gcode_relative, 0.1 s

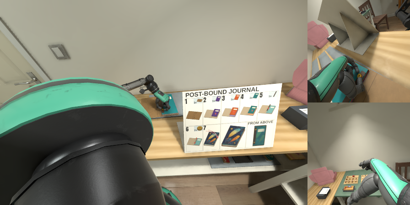R 380 -427 568, 67 43 -60, 67 -70 24, 96, tips 15 -12 123, 21 106 124, 4 106 125, -13 107 122, -28 104 102. L 370 478 32, -8 -13 -99, -50 86 -8, 7, tips 18 -31 106, 19 -62 108, 7 -44 63, -10 -41 57, -22 -42 51. Base. Head 58 38. Camera 89 73 532, 36 67 -65, 84 -53 -8

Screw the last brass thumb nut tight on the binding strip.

T2 G91 G1 X0.3 Y-0.6 Z0.0 A0.0 B0.1 C9.5 S9.0
T2 M100 (middle) 0.0 1.2 1.3
T2 M100 (ring) 0.0 -0.7 3.3
T2 M100 (little) 0.0 0.0 3.1
